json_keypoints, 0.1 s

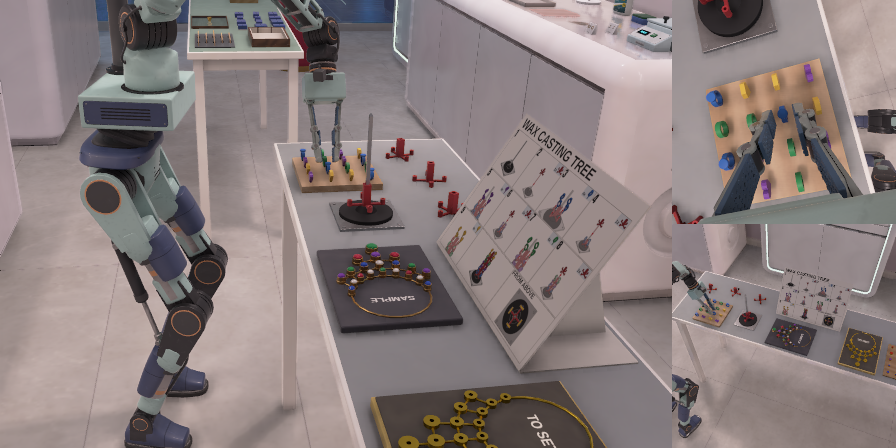R 466 -145 64, 9 -43 -90, -98 -20 0, 26. Base. Camera 516 -1766 658, -1 90 -43, 100 3 3
{"arm": {"points": [455.0, -93.6, 171.5, 488.1, -140.7, 63.7, 443.1, -150.0, 63.8]}, "base": [0.0, 0.0, 0.000]}

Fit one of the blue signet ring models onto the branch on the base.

{"arm": {"points": [456.8, -99.1, 163.9, 489.8, -145.4, 55.7, 444.9, -154.7, 55.7]}, "base": [0.0, 0.1, 0.000]}
